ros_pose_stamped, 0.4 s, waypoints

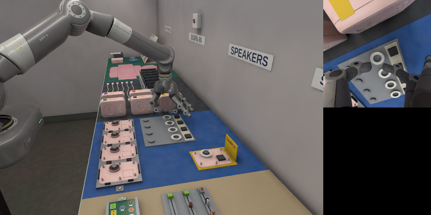R 671 289 842, 1 -2 -100, 86 -51 2, 25, tips 0 -26 158, 30 125 157, 0 23 160, -30 123 159. Base. Camera 419 -644 1307, 22 89 -41, 97 -25 -2
pose: {position: {x: 0.6711, y: 0.2889, z: 0.8420}, orientation: {x: 0.870, y: 0.493, z: 0.000, w: 0.011}}
gripper: {position: 0.0253}
thumb: {thumb_x: 0.0000, thumb_y: -0.0259, thumb_z: 0.1582}
index: {index_x: 0.0303, index_y: 0.1247, index_z: 0.1569}
middle: {middle_x: 0.0000, middle_y: 0.0228, middle_z: 0.1600}
ring: {ring_x: -0.0303, ring_y: 0.1227, ring_z: 0.1589}
base: {forward: 0.0000, left: 0.0000, turn_left: 0.000}

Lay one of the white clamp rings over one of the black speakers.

pose: {position: {x: 0.6765, y: 0.2936, z: 0.8373}, orientation: {x: 0.870, y: 0.492, z: 0.005, w: 0.010}}
gripper: {position: 0.0254}
thumb: {thumb_x: 0.0000, thumb_y: -0.0257, thumb_z: 0.1583}
index: {index_x: 0.0303, index_y: 0.1248, index_z: 0.1568}
middle: {middle_x: 0.0000, middle_y: 0.0231, middle_z: 0.1596}
ring: {ring_x: -0.0303, ring_y: 0.1258, ring_z: 0.1565}
